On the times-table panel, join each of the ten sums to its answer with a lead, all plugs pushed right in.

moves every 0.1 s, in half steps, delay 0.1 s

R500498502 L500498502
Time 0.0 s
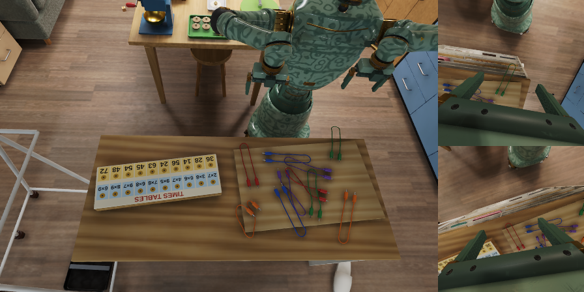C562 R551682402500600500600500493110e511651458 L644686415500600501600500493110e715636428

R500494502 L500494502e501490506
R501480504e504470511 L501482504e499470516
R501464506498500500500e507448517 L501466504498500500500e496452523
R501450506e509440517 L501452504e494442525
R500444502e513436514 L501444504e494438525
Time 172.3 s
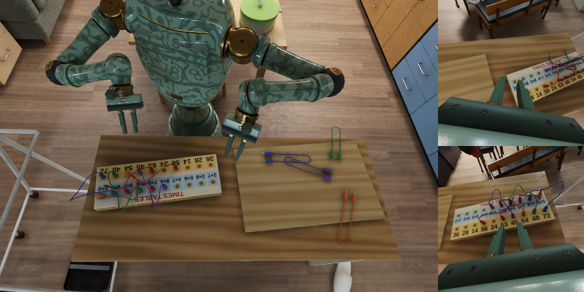C562 R432694364510571430401500485026e362682420 L524682338484584448404498527025e598653392

L583484520528436497500
L585488521529436501500
L585492521529434505500
L585496521528434507500
L585500521524434510500
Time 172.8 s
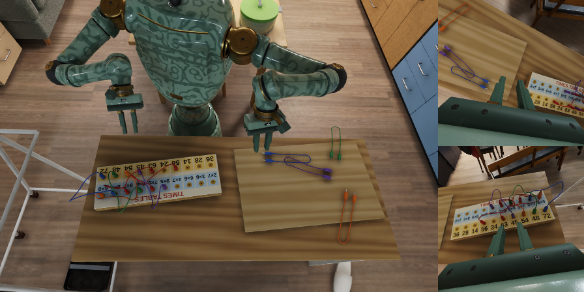C562 R432694364510571430401500485026e362682420 L547678343510595470406498465025e600650397

R502498500 L585504521523434514500
R516498499500498500500e514506487 L587508521521434516500
R534498498502494502500e526504477 L587510521517434517500
R550500495504490501500 L587514521515434518500
R560498493506490501500 L587518521512434520500e510490555
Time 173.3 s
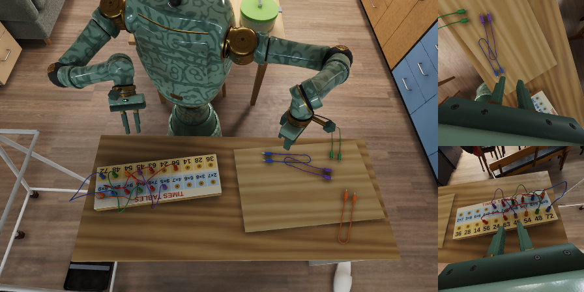C562 R437693364512572431402500482026e367682416 L571679349506600495445499416025e605643412

R564498496506488501500 L587522521508436521500e510504557
R566498494506488501500 L587526519506436521500
R566498494506488501500 L585530521502434522500
R566498494504486501500 L585534521500434520500
R566498496504486501500 L587536521497434519500
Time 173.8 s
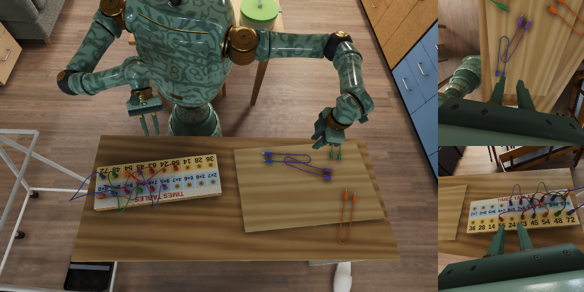C562 R455693362519576438404500471026e381679405 L595687354486599499506500400025e607645427

R566500496507488503500e556496472 L587538521495434519500
R566498494507488503500 L585540521491434520500
R566496494504488501500 L587544521489434518500e498546543
R564496495504488501500 L585546521488434514500
R564498495506488501500 L583548520486436513500
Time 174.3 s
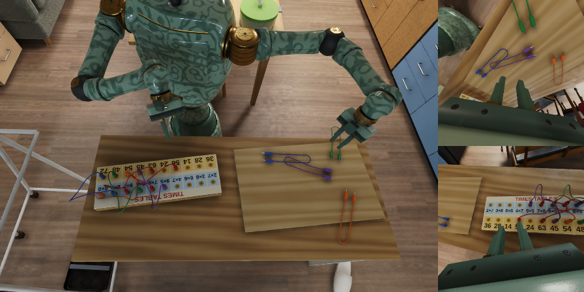C562 R474693360524580445408499460026e396677398 L619699359474594478565501424025e606655439

R562498495504488501500 L580550518484438511500
R558498496504488501500 L575552519485442509500
R548498495504490501500e546498496 L560554516487454506500e488554524
R534498498502494502500 L545554510490466502500e487550517
R518498499500496500500 L523554504494482499500e489540508
